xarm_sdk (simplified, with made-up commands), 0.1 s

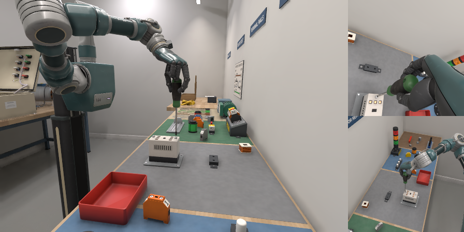R 515 -122 267, 1 -4 -100, 97 -25 2, 24, tips 15 27 124, 23 67 125, 6 65 125, -11 43 56, -22 42 50. Base. Camera 713 -770 302, -30 94 -19, 95 30 0
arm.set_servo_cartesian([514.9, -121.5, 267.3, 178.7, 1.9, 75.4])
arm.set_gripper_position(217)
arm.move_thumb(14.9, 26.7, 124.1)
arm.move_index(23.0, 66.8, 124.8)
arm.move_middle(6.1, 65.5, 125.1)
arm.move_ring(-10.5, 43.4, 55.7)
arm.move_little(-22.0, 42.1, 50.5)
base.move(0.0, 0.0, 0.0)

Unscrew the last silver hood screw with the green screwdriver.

arm.set_servo_cartesian([515.8, -121.2, 267.3, 178.9, 2.5, 45.7])
arm.set_gripper_position(84)
arm.move_thumb(17.6, 50.6, 116.1)
arm.move_index(21.1, 51.4, 119.8)
arm.move_middle(5.6, 57.0, 122.2)
arm.move_ring(-10.7, 43.7, 55.5)
arm.move_little(-21.6, 42.1, 50.4)
base.move(0.0, 0.1, 0.0)
